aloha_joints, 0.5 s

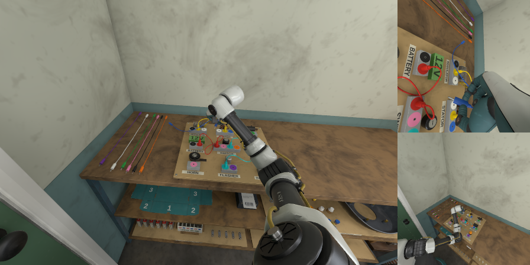R joints 30 55 97 39 -86 -17, 503 -567 145, -1 -45 -89, 98 16 -9, 1, tips 18 35 106, 19 56 108, 6 45 63, -10 43 56, -22 42 51. Torso joints 309. Base. Head -41 34. Camera 90 -64 561, 59 -54 -60, -65 -76 4
[0.528, 0.963, 1.699, 0.676, -1.494, -0.295, 0.01, 0.018, 0.035, 0.106, 0.019, 0.056, 0.108, 0.006, 0.045, 0.063, -0.010, 0.043, 0.056, -0.022, 0.042, 0.051, 0.309, 0.000, 0.000, 0.000, -0.712, 0.588]

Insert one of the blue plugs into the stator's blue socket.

[0.546, 0.913, 1.383, 0.357, -1.149, -0.372, 0.00, 0.019, 0.048, 0.099, 0.021, 0.044, 0.100, 0.006, 0.045, 0.063, -0.010, 0.044, 0.056, -0.022, 0.042, 0.051, 0.309, 0.000, 0.000, 0.000, -0.712, 0.588]
